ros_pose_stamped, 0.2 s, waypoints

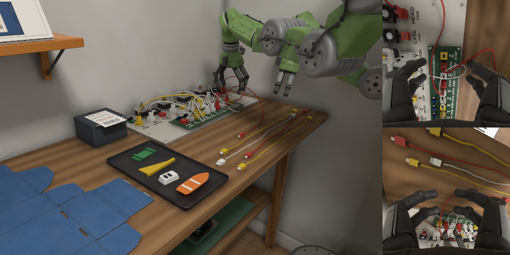R 404 -183 88, 12 12 -99, -34 94 7, 27, tips 18 -22 130, 18 21 131, -18 21 130, -18 -21 130. L 589 -124 94, 4 -17 -98, -100 0 -4, 78, tips 18 47 146, 18 -47 146, -18 -50 145, -18 51 145. Base. Camera -28 831 416, 60 -69 -41, -75 -66 1
right_pose: {position: {x: 0.4036, y: -0.1834, z: 0.0877}, orientation: {x: -0.169, y: 0.982, z: 0.048, w: 0.067}}
right_gripper: {position: 0.0270}
right_thumb: {thumb_x: 0.0180, thumb_y: -0.0216, thumb_z: 0.1303}
right_index: {index_x: 0.0184, index_y: 0.0214, index_z: 0.1308}
right_middle: {middle_x: -0.0184, middle_y: 0.0208, middle_z: 0.1304}
right_ring: {ring_x: -0.0184, ring_y: -0.0209, ring_z: 0.1305}
left_pose: {position: {x: 0.5891, y: -0.1240, z: 0.0942}, orientation: {x: 0.704, y: -0.705, z: 0.075, w: 0.046}}
left_gripper: {position: 0.0778}
left_thumb: {thumb_x: 0.0181, thumb_y: 0.0470, thumb_z: 0.1463}
left_index: {index_x: 0.0184, index_y: -0.0468, index_z: 0.1463}
left_middle: {middle_x: -0.0184, middle_y: -0.0504, middle_z: 0.1453}
left_ring: {ring_x: -0.0184, ring_y: 0.0509, ring_z: 0.1453}
base: {forward: 0.0000, left: 0.0000, turn_left: 0.000}

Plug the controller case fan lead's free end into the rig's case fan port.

right_pose: {position: {x: 0.4032, y: -0.1832, z: 0.0875}, orientation: {x: -0.169, y: 0.982, z: 0.048, w: 0.067}}
right_thumb: {thumb_x: 0.0181, thumb_y: -0.0218, thumb_z: 0.1302}
right_index: {index_x: 0.0184, index_y: 0.0214, index_z: 0.1307}
right_middle: {middle_x: -0.0184, middle_y: 0.0206, middle_z: 0.1302}
right_ring: {ring_x: -0.0184, ring_y: -0.0205, ring_z: 0.1304}
left_pose: {position: {x: 0.5808, y: -0.1055, z: 0.1352}, orientation: {x: 0.705, y: -0.707, z: 0.046, w: 0.018}}
left_gripper: {position: 0.0771}
left_thumb: {thumb_x: 0.0182, thumb_y: 0.0470, thumb_z: 0.1463}
left_index: {index_x: 0.0184, index_y: -0.0468, index_z: 0.1464}
left_middle: {middle_x: -0.0184, middle_y: -0.0481, middle_z: 0.1463}
left_ring: {ring_x: -0.0184, ring_y: 0.0471, ring_z: 0.1466}
base: {forward: 0.0001, left: 0.0000, turn_left: 0.000}
